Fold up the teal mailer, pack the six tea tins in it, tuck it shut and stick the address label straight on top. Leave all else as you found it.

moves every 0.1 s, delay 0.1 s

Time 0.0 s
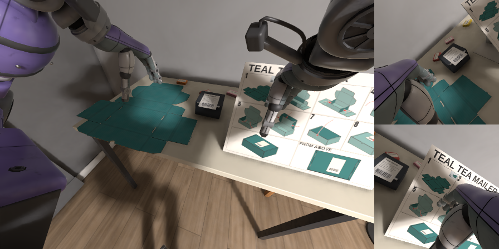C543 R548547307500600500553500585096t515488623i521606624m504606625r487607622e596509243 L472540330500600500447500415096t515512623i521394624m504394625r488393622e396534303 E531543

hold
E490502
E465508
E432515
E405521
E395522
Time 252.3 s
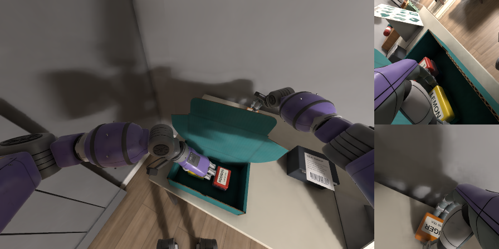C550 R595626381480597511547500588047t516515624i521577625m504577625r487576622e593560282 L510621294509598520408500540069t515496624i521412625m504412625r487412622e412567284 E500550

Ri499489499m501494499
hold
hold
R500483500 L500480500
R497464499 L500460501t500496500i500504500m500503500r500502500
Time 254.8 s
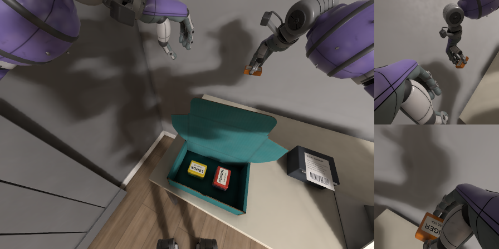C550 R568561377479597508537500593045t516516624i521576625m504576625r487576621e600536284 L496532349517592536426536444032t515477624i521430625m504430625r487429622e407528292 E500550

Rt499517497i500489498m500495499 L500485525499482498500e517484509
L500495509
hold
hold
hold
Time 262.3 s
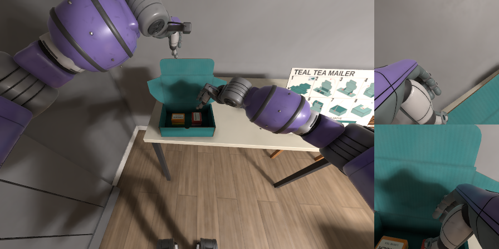C550 R518594364449584518518490598038t515520625i521572625m504573625r488572622e594561280 L492545381508591542484543411032t515477624i521430625m504429625r487429622e422533300 E500550

R555486502504506515500t500502500i500499500m500498500
R554486504504505515500t500504499i500497499e529486470
R552485511504505515500t500509498i500494499m500495499e522484479
R547486521504505515500t500499500i500500501m500499500e513485490
R538488532504504514500i500502501m500501500
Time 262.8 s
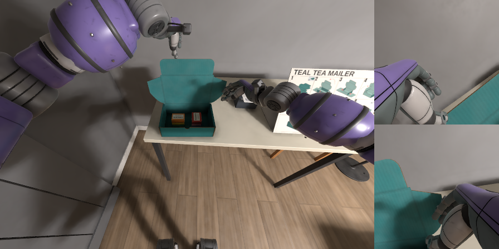C550 R546585366431565531530488595028t515526624i521568624m504570625r488571622e611556264 L492545381508590542484543411032t515477624i521430625m504429625r487429622e422533300 E500550

R528490538504504513500
R518492530502503509500
R508497514501502504500
hold
hold
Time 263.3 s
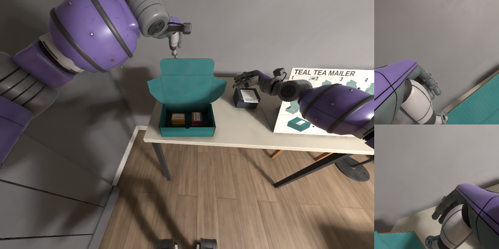C550 R559580380422550538538489592032t515524624i521570626m504571625r488571622e609551268 L492545381508590542484543411032t515477624i521430625m504429625r487429622e422533300 E500550

L500512501t500499500m500501500r500502500
L500524502t500495500i500505500m500505500r500506500
L499532502499499500500i500509500
L499528501i500504500m500505500r500506500
L500518500t500496500i500504500m500505500r500506500
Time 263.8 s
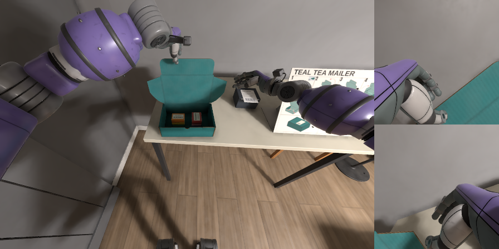C550 R559580380422550538538489592032t515524624i521570626m504571625r488571622e609552268 L492553381508591542484542411025t515474624i521434625m504433625r487434622e422538300 E500550

Li500504500m500505500r500506500
Lt500497500i500504500m500505500r500506500
Lt500496500i500504500m500505500r500506500
Li500504500m500505500r500506500
Lt499496500i500504500m500505500r500506499
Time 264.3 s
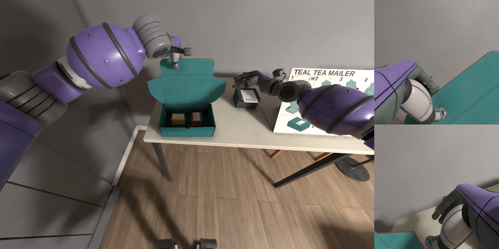C550 R559580380422550538538489592032t515524624i521570626m504571625r488571622e609552269 L492558381507591542485542411014t516469624i521440625m504440625r487442622e422540299 E500550

Lt499496500i500505500m500505500r500505499
Lt500496500i500505500m500505500
Lt500496500i500505500m500505500
Lt500495500
Lt501493498i500505498m500501499r500503500
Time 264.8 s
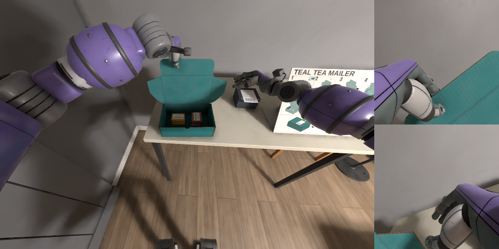C550 R559580380422550538538489592032t515524624i521570626m504571625r488571622e609552269 L492557381507591541485542411003t515464624i521445626m504447626r487449621e422540299 E500550

Lt502484494i499509496m501503498
Lt503477490i499513494m501505496
L500501499502500500500t502478491r501503499
L500503490509500499500i499513495m500507497r501504498e488507493
Re499503499 L499506480516500498500m500506497
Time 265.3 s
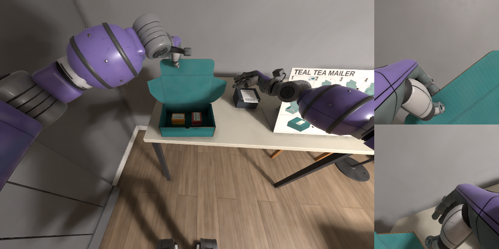C550 R559580380422550538538489592032t515524624i521570626m504571625r488571622e609552268 L492558381507590542485543411000t516461624i522447625m504449625r487450622e422540299 E500550

L499511476521500497500
L499517479523500496500
L499522482524500496500
L499527486523500496500
L499532491523500496500e499542479
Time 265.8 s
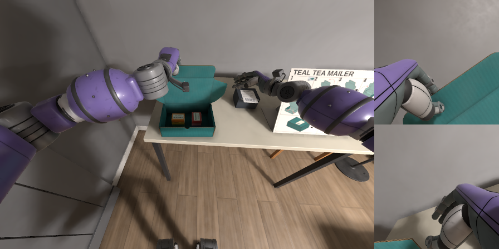C549 R559580380422550538538489592032t515524624i521570626m504571625r488571622e609553269 L492560372512569572488573432000t515460623i522446626m504448625r487450622e413554292 E500550

L499535495523500496500e504540480
L499538499524500496500e510538482
L499535502524500496500t502481492r501505498e516533486
L500533506522500496500e522526493
L500534509520500497500
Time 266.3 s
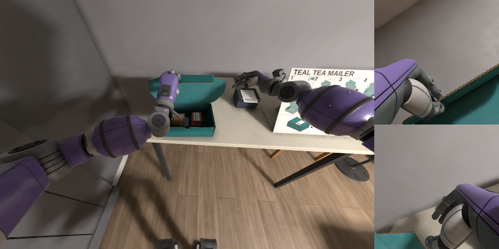C550 R559580380422550538538489592032t515524624i521570626m504571625r488571622e609553269 L491571369516531594495595470000t515461624i522447626m504447625r487448622e415572282 E500550

L500526507511501498500
Lt502484494i498511496m501509497r501506498
L500513501t501495499i499504499m500504499r501503499
Lt500501500i500501500m500501500r500501500
Lt500501500i501500499m500500499r500500499
